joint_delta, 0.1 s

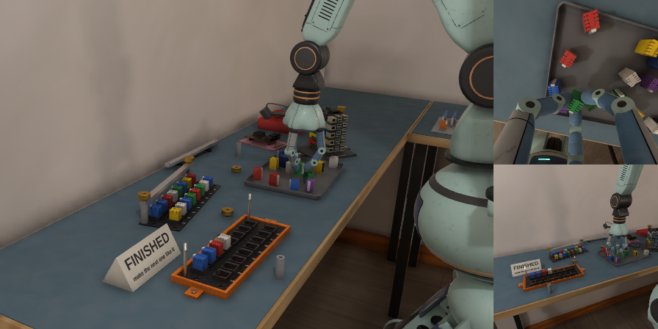R joints -2 21 131 -1 19 106, 345 15 63, 1 0 -100, -22 -98 0, 17, tips 0 -15 146, 15 8 146, -15 8 146. Torso joints 275. Base. Camera -42 1105 465, 41 -85 -34, -89 -45 5

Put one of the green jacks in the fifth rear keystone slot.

R471450494492558382485t500507496i490495496m510494495 B500500500
